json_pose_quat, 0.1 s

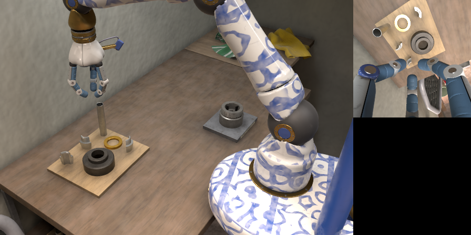R 589 0 241, -2 4 -100, -32 95 5, 22, tips 0 -19 147, 17 10 146, -17 10 146. Base. Camera 68 760 817, 27 -75 -60, -94 -35 1
{"arm": {"position": [0.589, 0.000, 0.241], "rotation": [0.008, 0.163, -0.986, -0.022], "gripper": 0.022, "thumb": [0.000, -0.019, 0.147], "index": [0.017, 0.010, 0.146], "middle": [-0.017, 0.010, 0.146]}, "base": [0.000, 0.000, 0.000]}

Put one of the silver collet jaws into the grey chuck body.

{"arm": {"position": [0.620, -0.001, 0.199], "rotation": [0.009, 0.103, -0.994, -0.019], "index": [0.016, 0.009, 0.147], "middle": [-0.016, 0.009, 0.147]}}
